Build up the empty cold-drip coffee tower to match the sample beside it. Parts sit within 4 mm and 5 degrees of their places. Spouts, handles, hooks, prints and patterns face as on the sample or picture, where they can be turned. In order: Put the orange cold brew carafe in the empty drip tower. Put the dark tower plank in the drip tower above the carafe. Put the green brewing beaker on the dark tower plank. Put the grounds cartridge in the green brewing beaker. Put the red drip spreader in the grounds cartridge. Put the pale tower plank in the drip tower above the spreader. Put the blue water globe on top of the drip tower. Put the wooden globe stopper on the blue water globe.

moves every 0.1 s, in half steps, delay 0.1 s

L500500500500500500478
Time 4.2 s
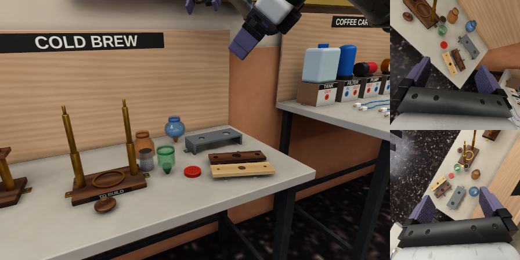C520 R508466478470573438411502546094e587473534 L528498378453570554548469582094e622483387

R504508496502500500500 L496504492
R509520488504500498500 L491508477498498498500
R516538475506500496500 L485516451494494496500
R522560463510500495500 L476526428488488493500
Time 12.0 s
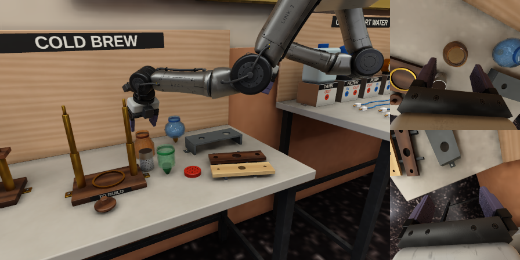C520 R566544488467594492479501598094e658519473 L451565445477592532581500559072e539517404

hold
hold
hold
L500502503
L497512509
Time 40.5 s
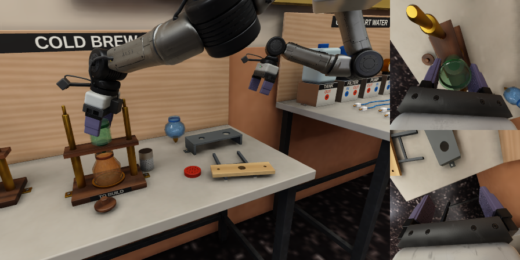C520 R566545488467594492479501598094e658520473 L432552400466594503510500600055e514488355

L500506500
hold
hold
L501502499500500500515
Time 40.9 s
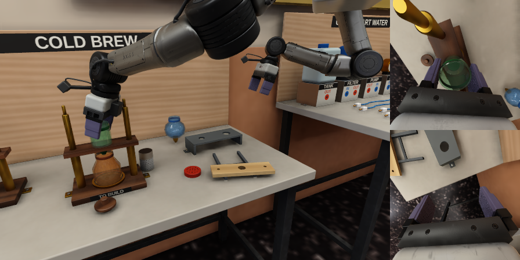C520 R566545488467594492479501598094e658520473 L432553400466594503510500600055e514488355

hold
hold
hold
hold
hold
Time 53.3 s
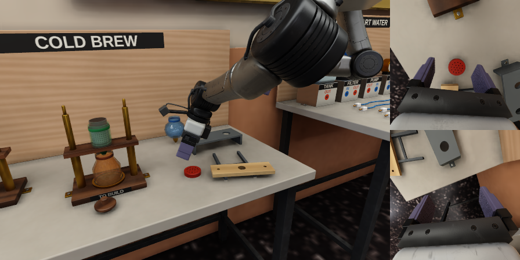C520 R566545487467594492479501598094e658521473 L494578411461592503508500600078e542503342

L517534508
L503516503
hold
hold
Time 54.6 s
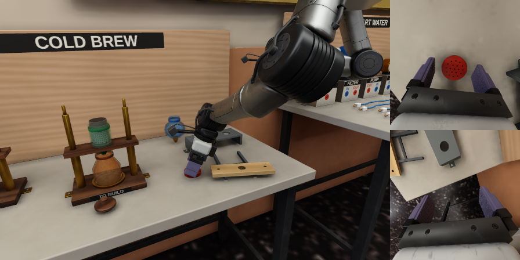C520 R566545488467594492479501598094e658520473 L495591413461592503508500600078e544508348

L496512502
hold
hold
hold
L500500500500500500470
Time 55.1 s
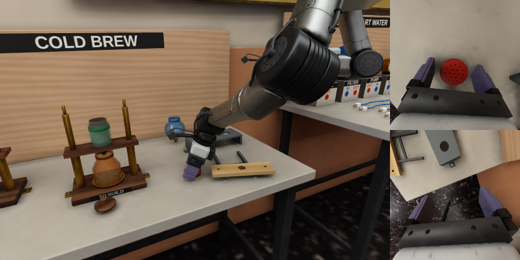C520 R566545488467594492479501598094e658520473 L494594414461592503508500600078e544509350

hold
hold
hold
hold
hold
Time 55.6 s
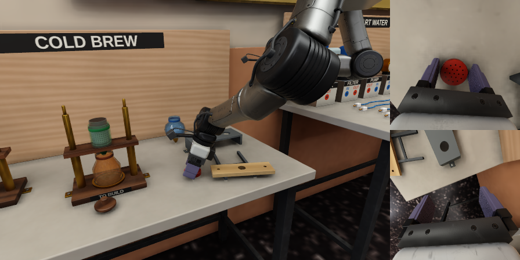C520 R566545488467594492479501598094e658520473 L494594414461592503508500600057e544509350

hold
hold
L500500500500500500492
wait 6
L499484499
L496464496
L481442482
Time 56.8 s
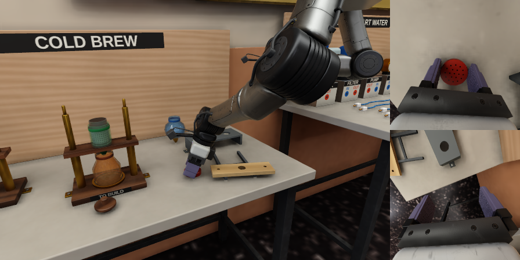C520 R566545488467594492479501598094e658520473 L494593414461592503508500600055e544508349

L468426470
L455416461
L446414455
L440418453
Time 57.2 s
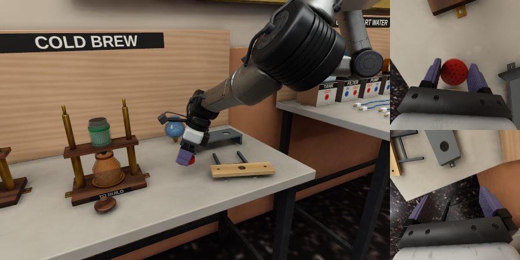C520 R566545488467594492479501598094e658520473 L487575407461592503508500600055e537496338

L436420454500502500500
L432420456
L429422459e476448475
L425428460
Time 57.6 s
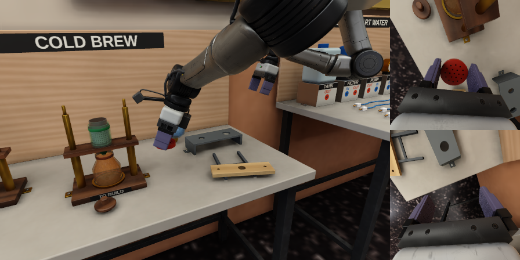C520 R566545488467594492479501598094e658520473 L473558397461592503509500600055e531483331

L420430466
L414432475
L409436483
L404446501
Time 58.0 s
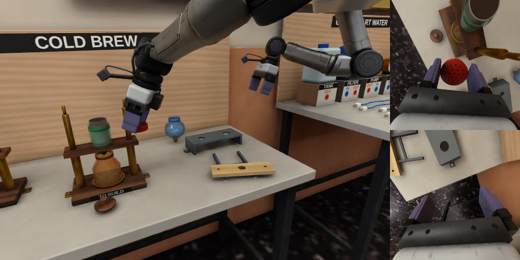C520 R566545487467594492479501598094e658520473 L457544391461592503509500600055e526477330

L404458518500502500500
L414480537
L428500548
L453518541
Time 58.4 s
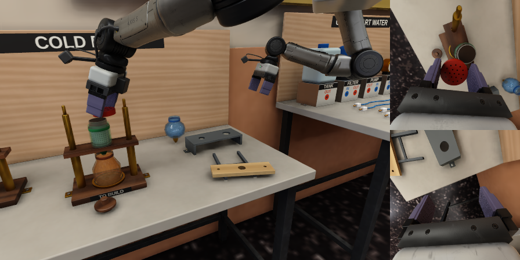C520 R566545487467594492479501598094e658520473 L437536394461592504510500600055e517478340

L480524525
L495518509
hold
hold
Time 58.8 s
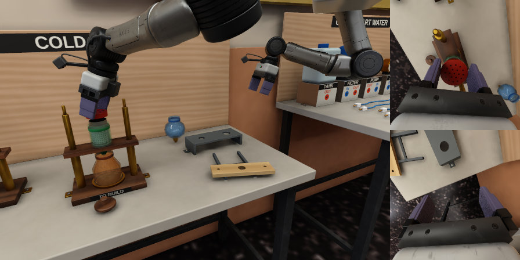C520 R566545488467594492479501598094e658520473 L431539400461592504510500600055e513482349

hold
hold
L500508500
L499514501
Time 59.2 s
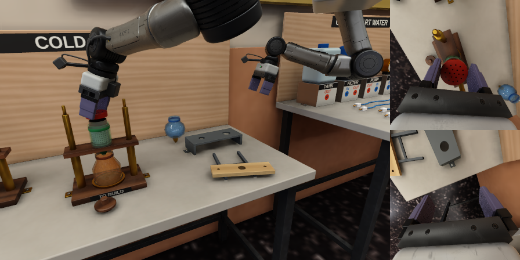C520 R566545488467594492479501598094e658520473 L431540400461592504510500600055e513482350

L500516503
L501514501
L500514500
L500512500
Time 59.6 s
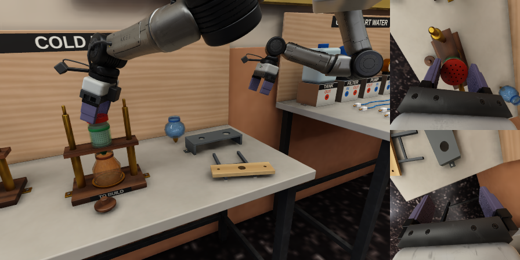C520 R566545488467594492479501598094e658520473 L431543400461592504510500600055e513483350

L500508500
hold
hold
L500500500500500500519
hold
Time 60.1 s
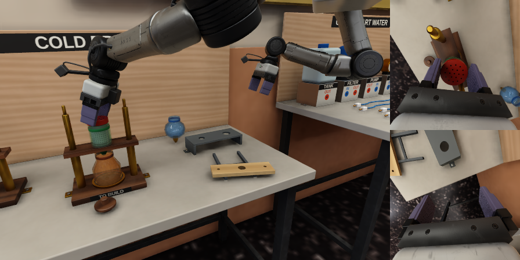C520 R566545488467594492479501598094e658520473 L431544400461592504510500600055e513484351

hold
hold
L500500500
hold
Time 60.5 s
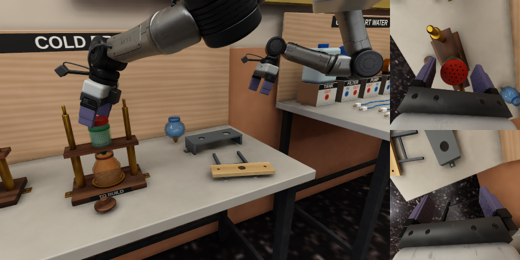C520 R566545488467594492479501598094e658520473 L431544400461592504510500600074e513484351

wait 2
L506486500
L513468501
L524446503
L540432510501498499500
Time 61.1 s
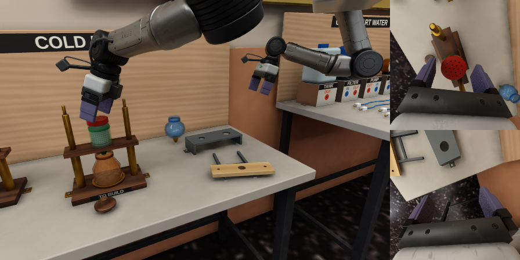C520 R566545488467594492479501598094e658520473 L433537400461592504510500600074e514481347

L563442523500496497500
L582466532500494497500
L593500535500494497500
L597526528500494497500
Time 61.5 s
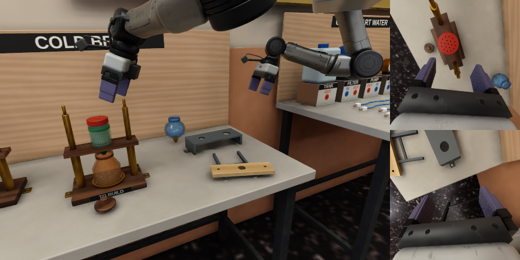C520 R566545488467594492479501598094e658520473 L447529405461592503507500600074e516479342

L598544521
L597554514500496497500e536528485
L595558507500496497500
L595558504501496499500
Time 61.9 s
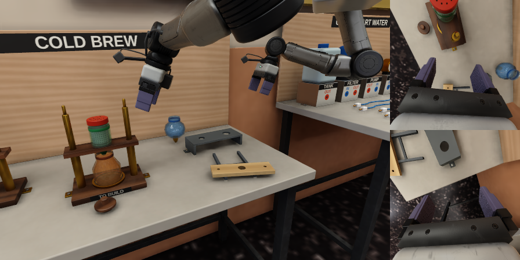C520 R566545488467594492479501598094e658521473 L470540409463593501503500600074e525484337

L595556501500496500500
L593558500499496499500
L593558500500496497500
L593558497
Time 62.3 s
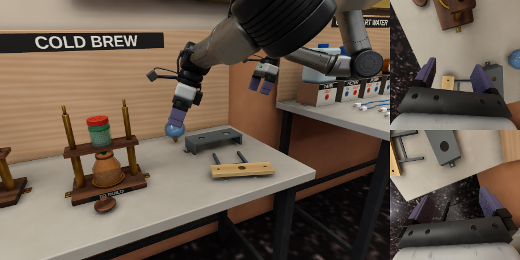C520 R566545488467594492479501598094e658521473 L488551409464593500500500600074e531487335

L593556497499496499500
L595556498
L595556498501496499500
L595556498501496499500
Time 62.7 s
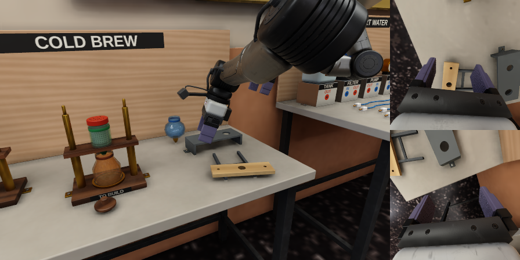C520 R566545488467594492479501598094e658521473 L508563409464593499498500600074e540493333

L595556501
L592556504499496499500e557538509
L582556506e556536514
L571552506499496499500
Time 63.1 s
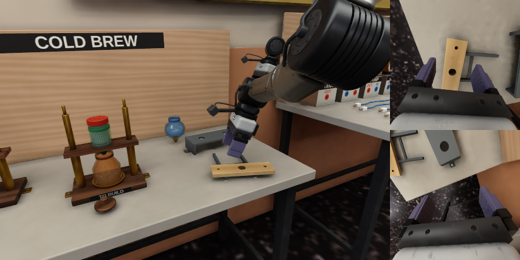C520 R566545488467594492479501598094e658521473 L531577409465594498494500600074e554502335

L547542505
L524530503
L509514503501500499500
L503504500
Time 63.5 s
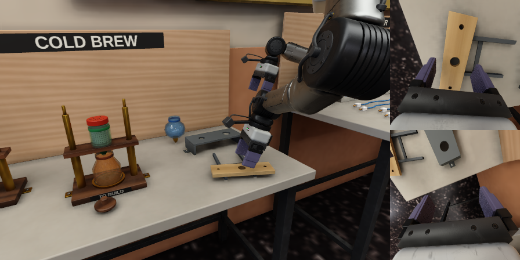C520 R566545488467594492479501598094e658520473 L538583410466594497493501600074e558505337

L499500499
hold
hold
hold
L496510502
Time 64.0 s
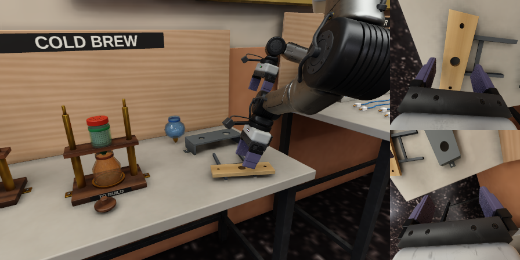C520 R566545488467594492479501598094e658520473 L537584410466594497493500600074e558506337

L492520500
L490532499
L487538496
L489532498
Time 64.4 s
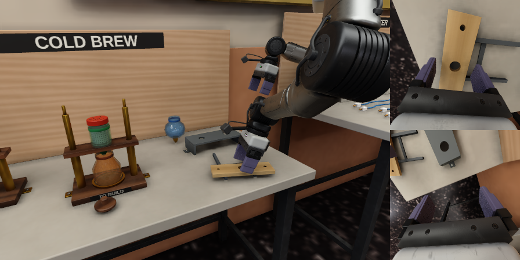C520 R566545488467594492479501598094e658520473 L536589410466594497493500600074e558507339

L492522500
hold
L499504501
hold
